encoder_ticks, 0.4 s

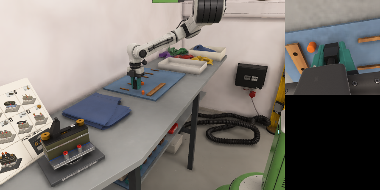R joints 67 73 -117 118 62 -75 -33, 744 -90 902, 0 0 -100, 100 3 0, 27. Torso joints 550. Base. Camera 99 901 1397, 47 -77 -42, -86 -51 -3
2809,2881,712,3389,2748,1194,1672,27,550,0,0,2048

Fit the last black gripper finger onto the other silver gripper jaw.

2818,2929,773,3448,2813,1149,1685,1,550,0,0,2048
